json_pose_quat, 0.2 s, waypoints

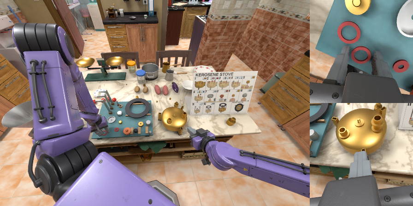R 451 25 163, 53 63 -57, 77 -64 0, 0. L 229 483 50, 0 0 -100, 82 -57 0, 42. Base. Head 31 49. Camera 117 40 702, 56 34 -75, 51 -86 0
{"right": {"position": [0.451, 0.025, 0.163], "rotation": [0.194, -0.804, -0.375, -0.419], "gripper": 0.000}, "left": {"position": [0.229, 0.483, 0.050], "rotation": [0.001, -0.887, -0.463, 0.000], "gripper": 0.042}, "base": [0.000, 0.000, 0.000], "head": [0.541, 0.855]}

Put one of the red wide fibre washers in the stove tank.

{"right": {"position": [0.451, 0.025, 0.164], "rotation": [0.194, -0.805, -0.374, -0.417]}, "left": {"position": [0.229, 0.483, 0.049], "rotation": [0.001, -0.888, -0.461, 0.000], "gripper": 0.030}, "head": [0.539, 0.855]}
